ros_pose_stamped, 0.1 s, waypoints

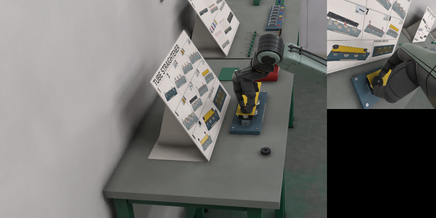R 511 95 937, 1 -1 -100, 71 -71 2, 12, tips 18 35 148, 21 78 149, 8 53 81, -13 50 72. Base. Camera 35 1573 1749, 41 -79 -46, -91 -41 -11
pose: {position: {x: 0.5115, y: 0.0951, z: 0.9368}, orientation: {x: 0.924, y: 0.383, z: 0.002, w: 0.008}}
gripper: {position: 0.0116}
thumb: {thumb_x: 0.0181, thumb_y: 0.0346, thumb_z: 0.1478}
index: {index_x: 0.0205, index_y: 0.0779, index_z: 0.1493}
middle: {middle_x: 0.0083, middle_y: 0.0527, middle_z: 0.0809}
ring: {ring_x: -0.0134, ring_y: 0.0502, ring_z: 0.0720}
base: {forward: 0.0000, left: 0.0000, turn_left: 0.000}

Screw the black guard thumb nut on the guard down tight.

pose: {position: {x: 0.5119, y: 0.0956, z: 0.9361}, orientation: {x: 0.924, y: 0.382, z: 0.001, w: 0.007}}
gripper: {position: 0.0000}
thumb: {thumb_x: 0.0243, thumb_y: 0.0406, thumb_z: 0.1468}
index: {index_x: 0.0215, index_y: 0.0720, index_z: 0.1483}
middle: {middle_x: 0.0083, middle_y: 0.0530, middle_z: 0.0826}
ring: {ring_x: -0.0134, ring_y: 0.0500, ring_z: 0.0733}
base: {forward: -0.0001, left: 0.0000, turn_left: 0.000}
